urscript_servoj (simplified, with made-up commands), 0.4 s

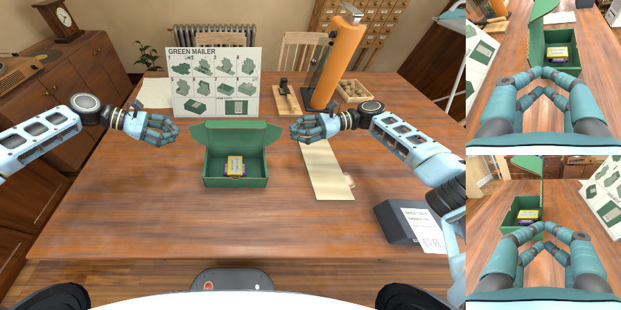R joints 62 50 -67 60 145 -80 -5, 553 -211 145, 0 94 -34, 100 -1 0, 0, tips 19 -5 131, 19 8 131, -19 8 130, -19 -5 130. L joints 70 65 -76 88 139 -62 4, 521 194 166, 11 -85 -51, -99 -6 -12, 0, tips 19 5 130, 19 -8 131, -19 -6 130, -19 7 130. Torso joints 625. Base. Head 0 52. Camera 129 0 559, 62 0 -79, 0 -100 0
right: servoj([1.0806, 0.8717, -1.1625, 1.0427, 2.5295, -1.4009, -0.0853])
right: rq_move(255)
right: set_thumb([0.019, -0.005, 0.131])
right: set_index([0.019, 0.008, 0.131])
right: set_middle([-0.019, 0.008, 0.130])
right: set_ring([-0.019, -0.005, 0.130])
left: servoj([1.2150, 1.1317, -1.3264, 1.5405, 2.4233, -1.0802, 0.0711])
left: rq_move(255)
left: set_thumb([0.019, 0.005, 0.130])
left: set_index([0.019, -0.008, 0.131])
left: set_middle([-0.019, -0.006, 0.130])
left: set_ring([-0.019, 0.007, 0.130])
set_torso([0.625])
set_base([0.000, 0.000, 0.0000])
set_head([0.0009, 0.9017])

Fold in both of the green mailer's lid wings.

right: servoj([1.0802, 0.8758, -1.1617, 1.0491, 2.5307, -1.4003, -0.0839])
right: rq_move(254)
right: set_thumb([0.019, -0.003, 0.130])
right: set_index([0.019, 0.005, 0.129])
right: set_middle([-0.019, 0.005, 0.129])
right: set_ring([-0.019, -0.002, 0.129])
left: servoj([1.1110, 0.8863, -1.2394, 1.1075, 2.5731, -1.3422, -0.0892])
left: set_thumb([0.019, 0.003, 0.129])
left: set_index([0.019, -0.004, 0.129])
left: set_middle([-0.019, -0.002, 0.129])
left: set_ring([-0.019, 0.004, 0.129])
